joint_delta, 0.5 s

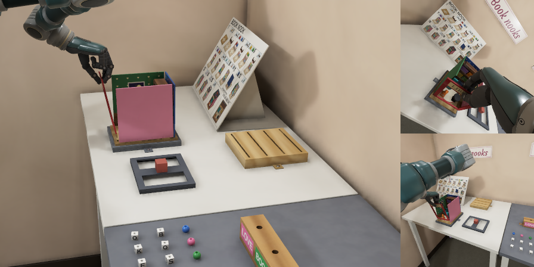R joints 100 3 -115 129 40 -96 121, 403 113 988, 25 -6 -97, 95 18 24, 0, tips 15 39 124, 24 54 125, 7 53 125, -10 43 56, -22 41 51. Torso joints 742. Base. Camera 487 -1380 1462, 12 91 -40, 99 -13 1

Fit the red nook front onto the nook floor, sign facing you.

R496603498510476614468500t502515494i499493497m499492496r500500500l501499501 B500500500
